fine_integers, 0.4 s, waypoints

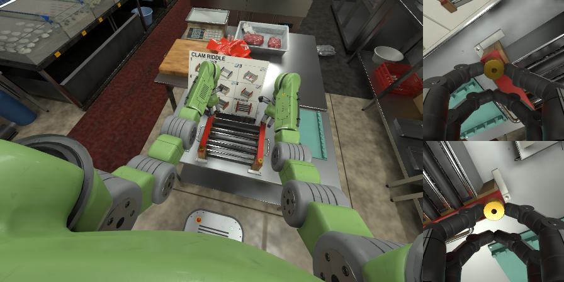R 653 -163 122, 0 0 -100, 91 -41 0, 19, tips 18 -16 147, 18 19 146, -18 6 143, -18 -6 143. L 650 152 123, 0 0 -100, -57 -82 0, 18, tips 18 17 146, 18 -17 146, -18 -5 142, -18 6 142. Base. Head 13 60. Camera 102 14 790, 48 11 -87, 23 -97 0
65286,-16337,12244,26396,16995,-30,1885,1819,-1633,14654,1842,1853,14650,-1842,631,14283,-1842,-642,14279,64980,15214,12299,29981,-9376,-49,1838,1812,1746,14593,1842,-1692,14619,-1842,-527,14235,-1842,555,14217,0,0,0,2285,10451

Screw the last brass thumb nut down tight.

65482,-16350,12236,25430,18428,-48,2119,1817,-1736,14661,1842,1960,14651,-1842,729,14281,-1842,-740,14277,64841,15042,12334,30435,-7771,-54,2050,1815,1852,14597,1842,-1799,14622,-1842,-633,14236,-1842,659,14222,5,-8,-3,2261,10423
